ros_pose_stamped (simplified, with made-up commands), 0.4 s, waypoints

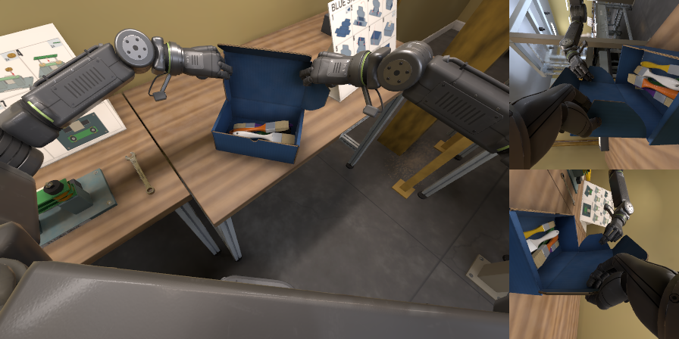R 603 -91 189, 70 18 -70, -6 98 19, 7, tips 10 29 103, 19 46 103, 5 52 104, -9 36 47, -18 35 43. L 605 136 189, 67 -32 -66, 19 94 -27, 0, tips 12 -37 102, 16 -46 104, 5 -46 105, -8 -36 47, -18 -35 43. Base. Head 6 57. Camera 124 7 511, 53 5 -84, 10 -99 0
right_pose: {position: {x: 0.6028, y: -0.0909, z: 0.1892}, orientation: {x: 0.007, y: 0.921, z: 0.100, w: 0.377}}
right_gripper: {position: 0.0073}
right_thumb: {thumb_x: 0.0103, thumb_y: 0.0293, thumb_z: 0.1034}
right_index: {index_x: 0.0189, index_y: 0.0463, index_z: 0.1026}
right_middle: {middle_x: 0.0055, middle_y: 0.0522, middle_z: 0.1039}
right_ring: {ring_x: -0.0085, ring_y: 0.0361, ring_z: 0.0473}
right_little: {little_x: -0.0183, little_y: 0.0349, little_z: 0.0427}
left_pose: {position: {x: 0.6052, y: 0.1363, z: 0.1887}, orientation: {x: 0.035, y: 0.912, z: -0.163, w: 0.376}}
left_gripper: {position: 0.0000}
left_thumb: {thumb_x: 0.0123, thumb_y: -0.0366, thumb_z: 0.1017}
left_index: {index_x: 0.0160, index_y: -0.0463, index_z: 0.1044}
left_middle: {middle_x: 0.0052, middle_y: -0.0464, middle_z: 0.1045}
left_ring: {ring_x: -0.0085, ring_y: -0.0359, ring_z: 0.0468}
left_little: {little_x: -0.0182, little_y: -0.0349, little_z: 0.0425}
base: {forward: 0.0000, left: 0.0000, turn_left: 0.000}
head: {pan: 0.101, tilt: 1.001}

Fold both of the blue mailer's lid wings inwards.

right_pose: {position: {x: 0.5998, y: -0.0991, z: 0.1911}, orientation: {x: 0.055, y: 0.924, z: 0.034, w: 0.378}}
right_gripper: {position: 0.0542}
right_thumb: {thumb_x: 0.0133, thumb_y: 0.0008, thumb_z: 0.1036}
right_index: {index_x: 0.0202, index_y: 0.0696, index_z: 0.1056}
right_middle: {middle_x: 0.0045, middle_y: 0.0749, middle_z: 0.1046}
right_ring: {ring_x: -0.0085, ring_y: 0.0337, ring_z: 0.0536}
right_little: {little_x: -0.0183, little_y: 0.0327, little_z: 0.0481}
left_pose: {position: {x: 0.6054, y: 0.1363, z: 0.1882}, orientation: {x: 0.035, y: 0.912, z: -0.163, w: 0.376}}
left_thumb: {thumb_x: 0.0163, thumb_y: -0.0570, thumb_z: 0.0909}
left_index: {index_x: 0.0164, index_y: -0.0326, index_z: 0.0984}
left_middle: {middle_x: 0.0044, middle_y: -0.0372, middle_z: 0.1001}
left_ring: {ring_x: -0.0089, ring_y: -0.0353, ring_z: 0.0473}
left_little: {little_x: -0.0177, little_y: -0.0341, little_z: 0.0431}
